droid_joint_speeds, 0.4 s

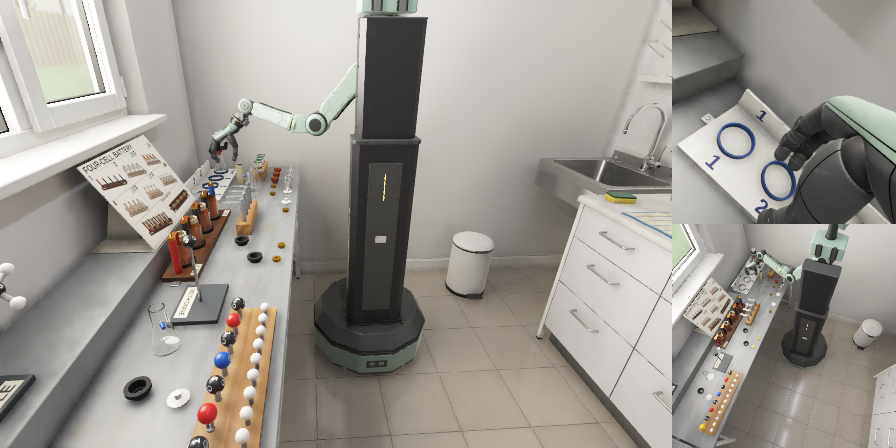R joints -74 34 72 16 -73 -26, 210 690 169, 0 0 -100, -17 99 0, 56, tips 19 19 149, 31 93 150, 8 94 150, -13 48 80. Torso joints 739. Base. Camera -1482 292 627, 90 -7 -44, -7 -100 1

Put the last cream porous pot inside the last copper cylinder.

[0.01, 0.00, -0.01, 0.01, 0.00, -0.01, 0.52, 0.000, 0.000, 0.000, 0.000, 0.000, 0.000, 0.000, 0.000, 0.000, 0.000, 0.000, 0.000, 0.000, 0.026, 0.000, 0.001]
